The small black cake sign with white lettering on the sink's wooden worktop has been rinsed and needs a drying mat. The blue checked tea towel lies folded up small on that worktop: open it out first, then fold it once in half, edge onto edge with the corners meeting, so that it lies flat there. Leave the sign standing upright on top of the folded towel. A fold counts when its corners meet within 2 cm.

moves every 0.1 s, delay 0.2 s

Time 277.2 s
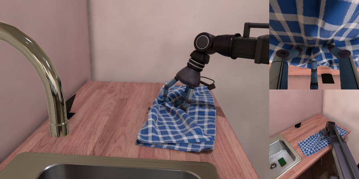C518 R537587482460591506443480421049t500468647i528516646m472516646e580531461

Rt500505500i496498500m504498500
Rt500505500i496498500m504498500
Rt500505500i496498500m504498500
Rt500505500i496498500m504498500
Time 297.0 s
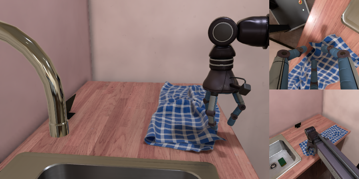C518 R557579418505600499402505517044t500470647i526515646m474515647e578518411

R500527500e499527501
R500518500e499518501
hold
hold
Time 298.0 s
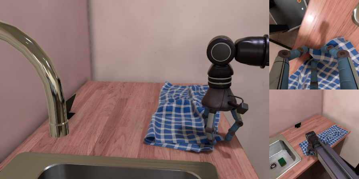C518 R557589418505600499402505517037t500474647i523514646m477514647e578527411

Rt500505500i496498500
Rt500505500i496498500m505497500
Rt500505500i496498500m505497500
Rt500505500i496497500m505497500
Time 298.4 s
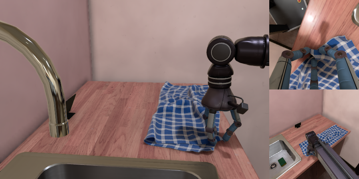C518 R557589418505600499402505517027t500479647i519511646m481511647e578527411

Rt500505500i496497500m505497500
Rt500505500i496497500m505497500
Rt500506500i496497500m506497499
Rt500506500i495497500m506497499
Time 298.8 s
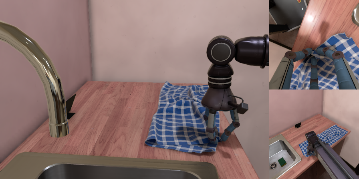C518 R557589418505600499402505517016t500485647i515509647m486508647e578527411

Rt500506499m506496499
Rt500507499i494497499m502499499
Rt500502499i493497499
Rt500504498i495498498m505496498
Rt500507496i491495495m510493495
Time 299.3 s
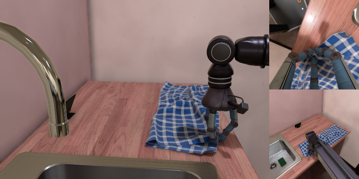C518 R557589418505600499402505517010t500489648i513507648m487508648e578527411

Rt500510495i488494493m514491493
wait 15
R500498500
R500493500e499493500
R500486500e499486500
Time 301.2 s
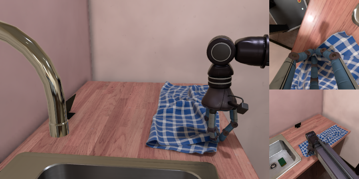C518 R557589418505600499402505517008t500490647i511506647m489507647e578527411

R500482500e499482500
R500483500e499483500
hold
hold
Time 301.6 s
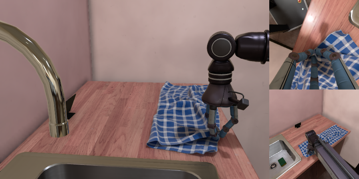C518 R557583418505600499402505517006t500490647i511507647m492506646e578522411

hold
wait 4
R499500499504500499500
R498500498508501498500
R497498496514502498500
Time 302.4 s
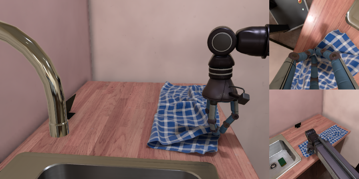C518 R557583418505600499402505517006t500490647i511507647m492506646e578521410

R495496494518504498500
R493493492521506498500
R489490489522509499500
R486488486522514502500
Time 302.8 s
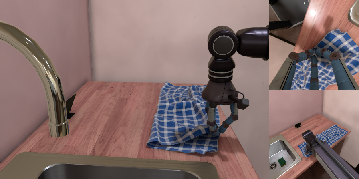C518 R556582417508599515402505521006t500490647i511507647m492506646e575521401

R482487483521518505500
R480489481517520509500
R479492479513522512500
R479495477509523515500
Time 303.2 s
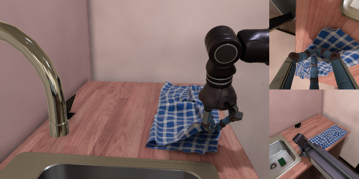C518 R550577412511591540409493540005t500490647i511507647m492506646e569521387

R480498477505524515500
R486502480500523515500
R493507485493522514500
R500511492487516512500
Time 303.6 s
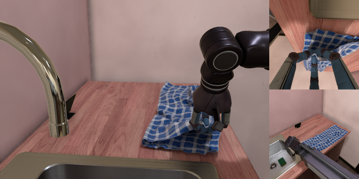C518 R543576405507589545425475562005t500490647i511507647m492506646e564521379

R503513497483510509500
R504511500483505507500
R503508501485502505500
R502505501
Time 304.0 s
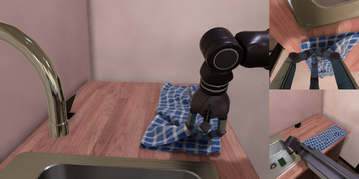C518 R543580402501596529439478576005t500490647i511507647m492506646e567521384

R501502500495500501500
hold
hold
hold
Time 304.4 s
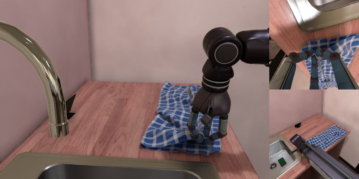C518 R544581402499598521440483578005t500490647i511507647m492506646e569521388

R504500501
R508500502501500499500
R511500503501500498500
R512500503
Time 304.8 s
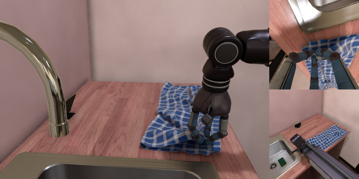C518 R545581402500598521440483578005t500490647i511507647m492506646e570521388

hold
R505500501
hold
hold
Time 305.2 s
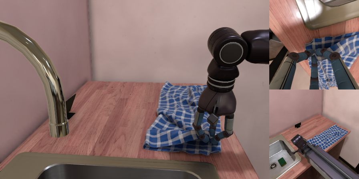C518 R548581403501598521440484578005t500490647i511507647m492506646e572521389

hold
R500502500
R499508500e499508500
R499514500e499514500
R500516500e499516500
R500511500e499511500
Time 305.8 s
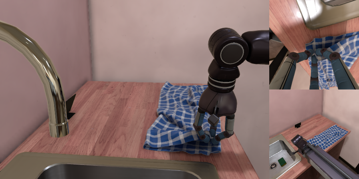C518 R548583403501598521440484578005t500490647i511507647m492506646e572523389

hold
R500501500
hold
hold
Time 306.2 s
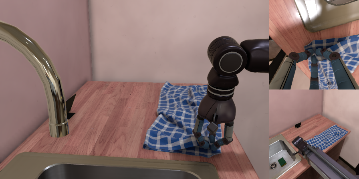C518 R548586403501598521440484578005t500490647i511507647m492506646e572526389

Rt500507496i491494494m507495495
Rt500497498i500499497m498500498
Rt500485500i511506499m486507501
Rt500480500i515508500m482510501
Rt500483501i515509501m482510502
Ri509505501m490505501
Rt500498500i503502500m496502500
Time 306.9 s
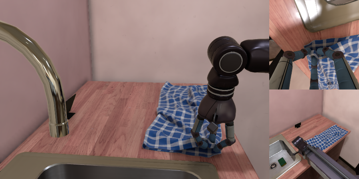C518 R548586403501598521440484578032t500474647i521512646m480512646e573526389

hold
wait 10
R500498500
R500492500e499492500
R500483500e499483500
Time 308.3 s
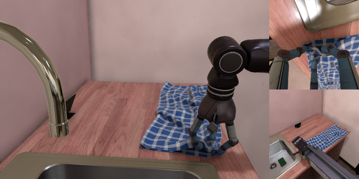C518 R548586403501598521440484578044t500470647i526515647m474515646e573526389

R500475500e499476499
R500471500e499472500
R500474500e499474500
R500481500e499481500
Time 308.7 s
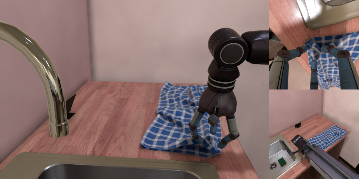C518 R548578403501598521440484578044t500470647i526515647m474515646e573519389

R500491500
hold
hold
hold
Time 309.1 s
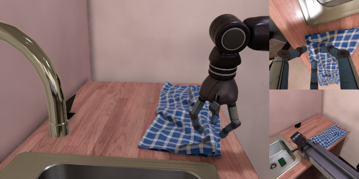C518 R548574403501598521440484578044t500470647i526515647m474515646e573514389

R503501515499497499500m501500500
R507501532498494498500
R512501555497489498500
R516501570497486497500
R518501579497483497500
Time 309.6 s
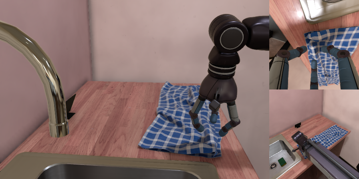C518 R550575409501598520436486576044t500470647i526515647m474515646e574514397

R518501582497482497500
R518501583497482497500
R519501582497482498500
R519501583497483498500
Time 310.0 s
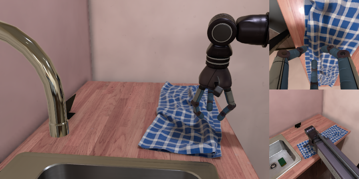C518 R556575436501599515422491562044t500470647i526515647m474515646e579514420

R519501583497483498500
R518501583497482498500
R518501583497482498500
R519501583497482498500
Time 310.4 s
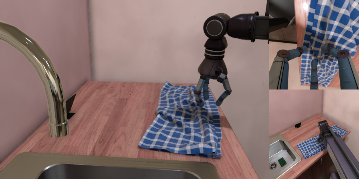C518 R563575464500599511411495546044t500470647i526515647m474515646e583514446

R519501583497482498500
R519501583497482498500
R518500583497482499500
R518500583496482499500
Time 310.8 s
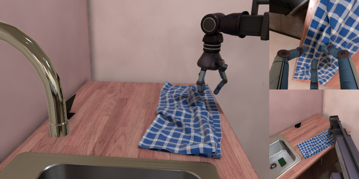C518 R569576492500600506403499526044t500470647i526515647m474515646e586514473

R518500580496483499500
R516500570497485499500
R513500556498488500500
R508500534
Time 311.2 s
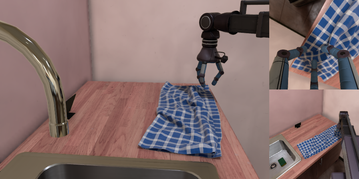C518 R576576520500600501400500505044t500470647i526515647m474515646e590514501

R504500516
hold
hold
R500500500
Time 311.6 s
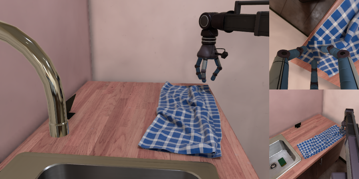C518 R579576531500600500400500497044t500470647i526515647m474515646e591514509

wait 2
R498500500500504500500
R496500500500508500500
R495500501500511500500
R495500501500511500500
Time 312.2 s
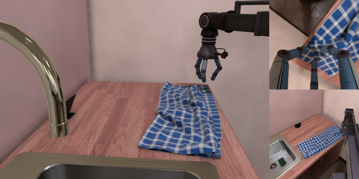C518 R578576531500600500400500501044t500470647i526515647m474515646e591514509

R496500501500508500500
R498500500
hold
hold
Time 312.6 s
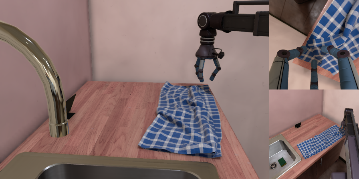C518 R577576531500600500401500511044t500470647i526515647m474515646e589514510

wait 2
R500502500
R500509500e499509500
R500518500e499518500
R500526500e499524500
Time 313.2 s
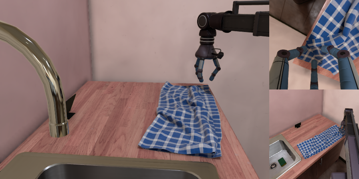C518 R577577531500600500401500511044t500470647i526515647m474515646e589515510

R500530500e500528500
R500529500e500528500
R500522500e500522500
hold
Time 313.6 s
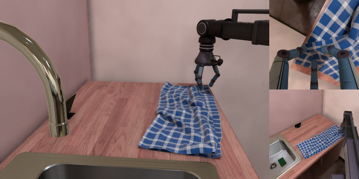C518 R577587531500600500401500511044t500470647i526515647m474515646e589524510

hold
hold
Rt500501500i499499500m500499500
Rt500505500i496498500m504497500
hold
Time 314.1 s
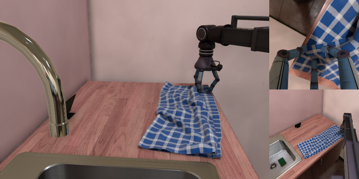C518 R577589531500600500401500511044t500470647i526515647m474515646e589527510

Rt500505500i496498500
Rt500505500i496497500m504498500
Rt500505500i496497500m504498500
Rt500505500i496497500m504498500
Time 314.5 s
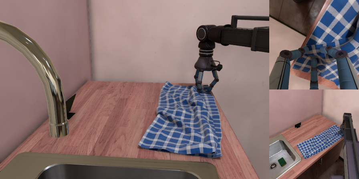C518 R577589531500600500401500511033t500476647i522513647m478512646e589527510

Rt500505500i496498500m504498500
Rt500505500i495498500m504498500
Rt500505500i495498500m504498500
Rt500505500i495497500m504498500
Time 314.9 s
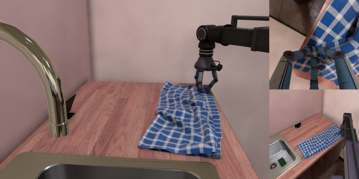C518 R577589531500600500401500511020t500483647i516509647m484510646e589527510

Rt500505500i495497500m504497500
Rt500505500i495497500m504497500
Rt500506500i495497500m504497500
Rt500506500i495497500m505498500
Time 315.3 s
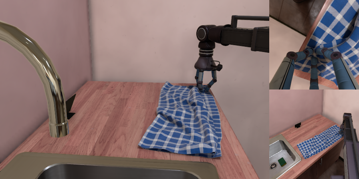C518 R577589531500600500401500511010t500489647i512507647m487507647e589527510

Rt500506499i494496499m505497499
Rt500502499i498498499m506497500
Rm506496499
Rm505497498
Rt500507497i492495496m506496496
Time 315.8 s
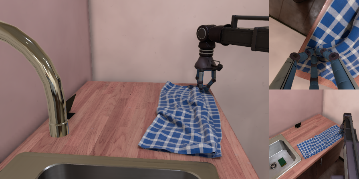C518 R577589531500600500401500511007t500489648i511507648m490506648e589527510

Rt500511495i488493493m510494493
Rt500512495i486492493m512493493
Rt500511495m511493493
hold
hold
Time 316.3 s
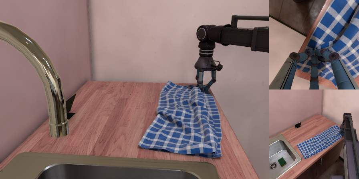C518 R577589531500600500401500511004t500491647i509506647m492506647e589527510

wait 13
R499499500
R499494500e499494500
R499486500e499486500
R500479500e500479500
R500477500e500477500
R500483500e500483500
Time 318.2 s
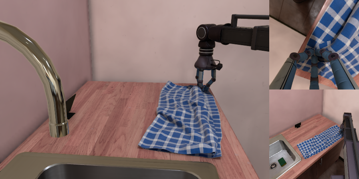C518 R577585531500600500401500511003t500491647i508506647m492506647e589523510

hold
R500497500
hold
hold
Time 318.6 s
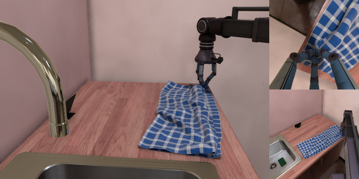C518 R577581531500600500401500511003t500491647i508506647m492506647e589519510

hold
R505500505500494500500
R509500511500487500500
R515500519500477500500
R517500524500469500500
R517500529500462500500
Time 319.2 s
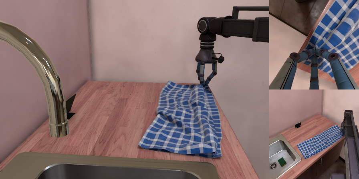C518 R579581534500600500400500499003t500491647i508506647m492506647e591519512

R514500531500460500500
R510500529500463499500
R506500524500470499500
R503500515501481500500
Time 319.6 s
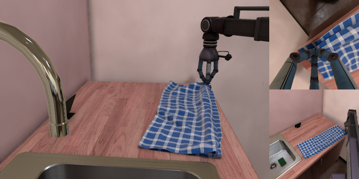C518 R584581543500600500408500461003t500491648i508506647m492506647e595519522

hold
hold
hold
hold
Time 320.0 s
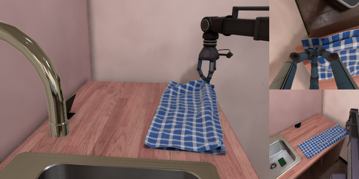C518 R585581548500600501419500442003t500491648i508506647m491506647e596519525

hold
R500502500
R500508500e499508501
R500514500e499514501
R500516500e499516501
R500511500e499511501
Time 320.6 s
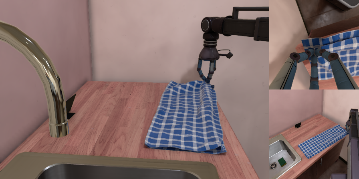C518 R585583548500600501419500442003t500491648i508506647m491506647e596521525

hold
hold
hold
R501500501499499500500
